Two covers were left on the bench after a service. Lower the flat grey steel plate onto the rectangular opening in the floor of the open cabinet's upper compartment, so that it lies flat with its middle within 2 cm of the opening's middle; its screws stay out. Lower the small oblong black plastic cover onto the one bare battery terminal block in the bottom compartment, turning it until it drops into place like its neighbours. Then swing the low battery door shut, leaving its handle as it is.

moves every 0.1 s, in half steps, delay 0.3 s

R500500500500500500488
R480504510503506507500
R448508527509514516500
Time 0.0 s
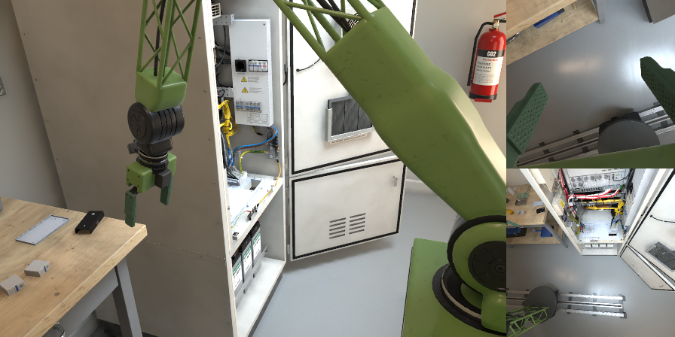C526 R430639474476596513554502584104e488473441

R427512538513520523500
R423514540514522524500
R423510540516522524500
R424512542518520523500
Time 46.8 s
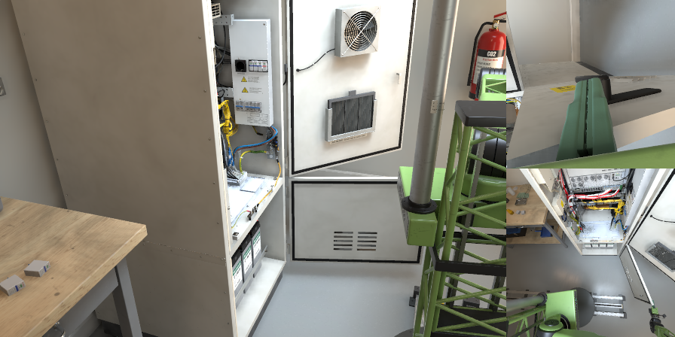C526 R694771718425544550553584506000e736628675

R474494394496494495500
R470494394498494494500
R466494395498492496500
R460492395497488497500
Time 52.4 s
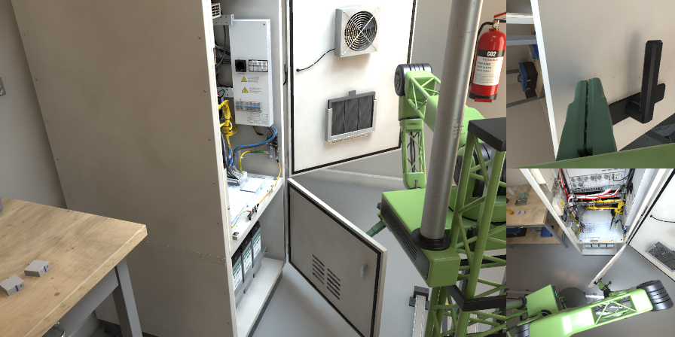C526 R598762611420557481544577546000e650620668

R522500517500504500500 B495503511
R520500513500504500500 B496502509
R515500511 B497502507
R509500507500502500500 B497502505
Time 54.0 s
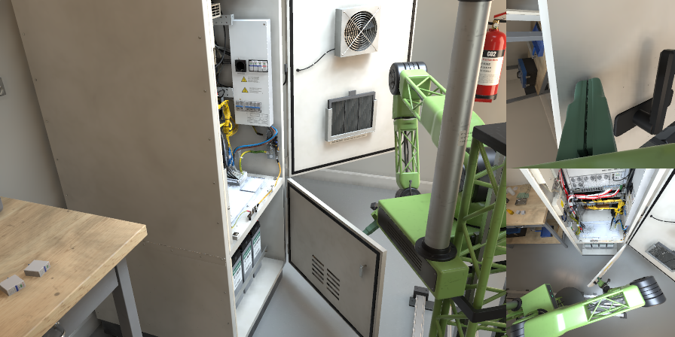C526 R590762610421557478542577548000e640617664

R428500508500498500500
R415500513
R403500522500502500500
R401500527
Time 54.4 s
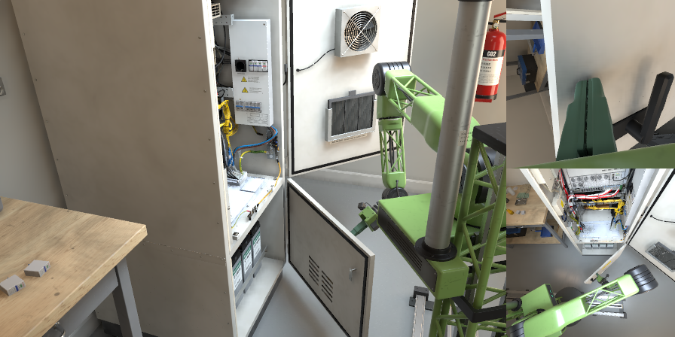C526 R577762611422557475541577549000e622616663

R402500531
R402500535500502500500
R403500542500504500500
R407500546
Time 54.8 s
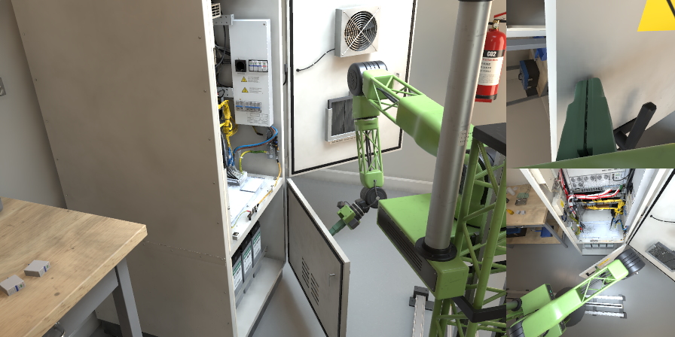C526 R555762617422557475541577549000e598613659

R410500549503504501500
R409500548503506501500
R410500543500508500500
R419500539500510500500
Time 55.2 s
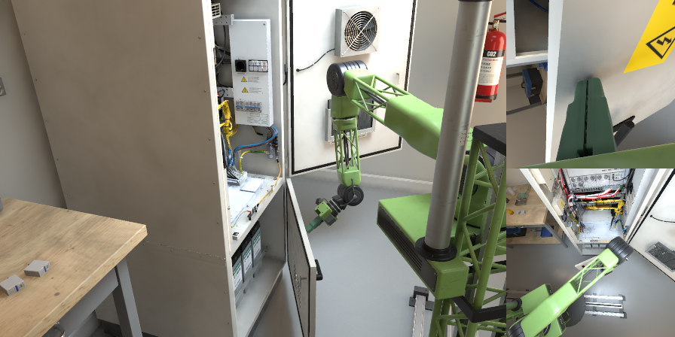C526 R534762627421557477542577548000e580611653

R432500534500510500500
R441500530500510500500
R446500531502510499500
R457502526502508499500
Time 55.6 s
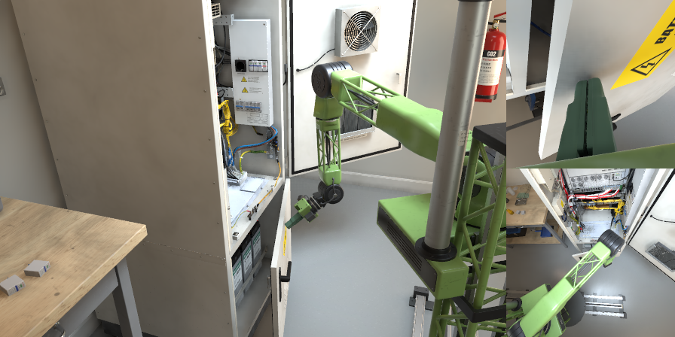C526 R516762635420557481545577545000e567610647

R466500522500508500500
R473500519500506500500
R476500516501504502500
R480500515501504502500
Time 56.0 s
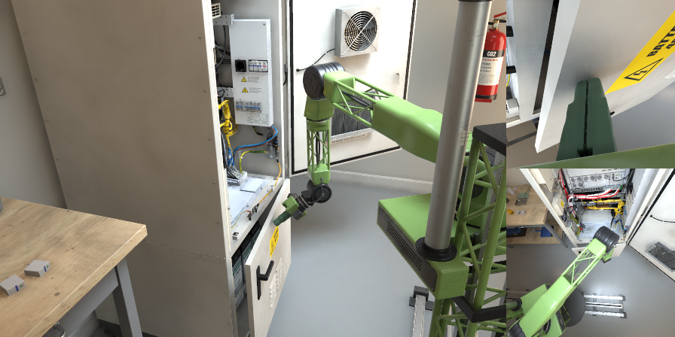C526 R506762641419558486548577542000e560610644

R479500513
R479500513
R477500513
R481500512
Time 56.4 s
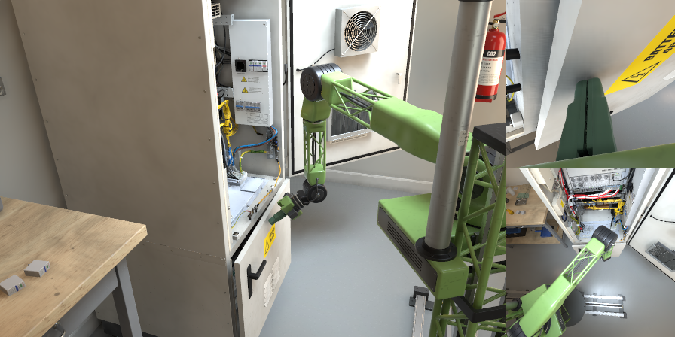C526 R502762643419557488548577541000e558611643

R494500502
hold
hold
R537490489500500500540
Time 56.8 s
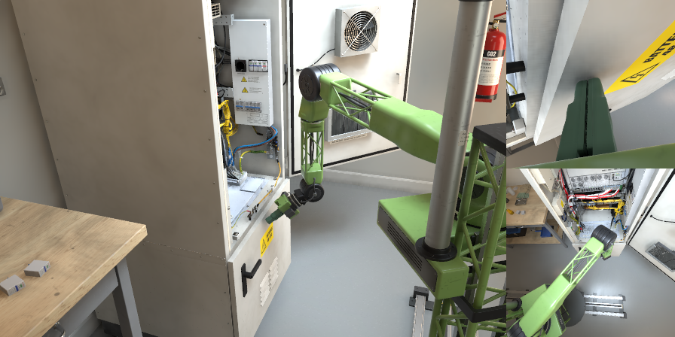C526 R500762645419557488548577542000e557611642

R579478481500500500540
R601466489500500500540
R599462499499500498540
R600456507500500500540
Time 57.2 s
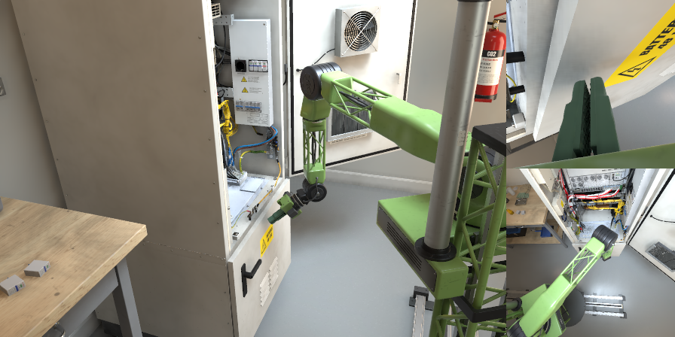C526 R508760643419557489548577542016e562608645

R592458508500500500540
R556476505500500500540
R518492501500498500531
hold
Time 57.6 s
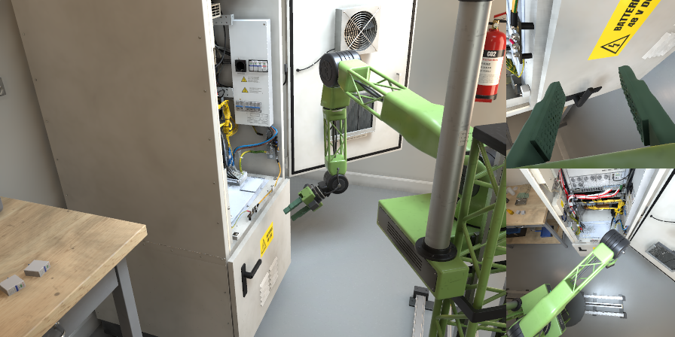C526 R529751644419557489549577541073e580599651

hold
hold
hold
hold
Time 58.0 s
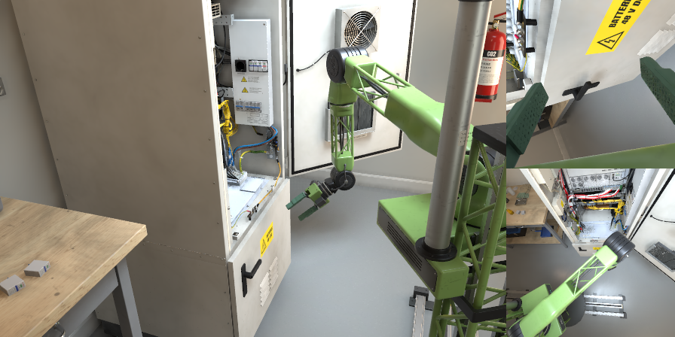C526 R531750644419557489548577542104e583598651

R501502502
hold
hold
hold
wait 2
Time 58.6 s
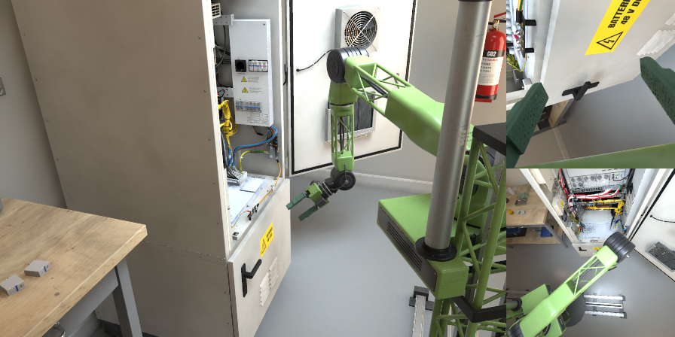C526 R531750644419557489548577542104e583598651

hold
hold
hold
hold
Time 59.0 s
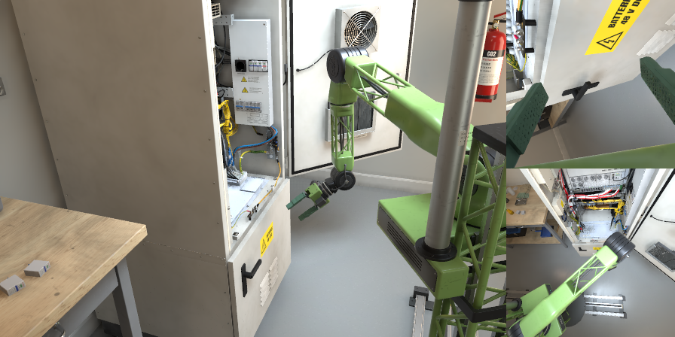C526 R531750644419557489548577542104e583598651

hold
hold
hold
hold
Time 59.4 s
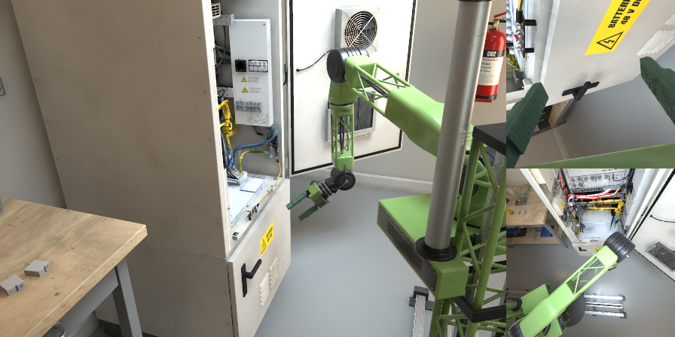C526 R531750644419557489548577542104e583598651

done
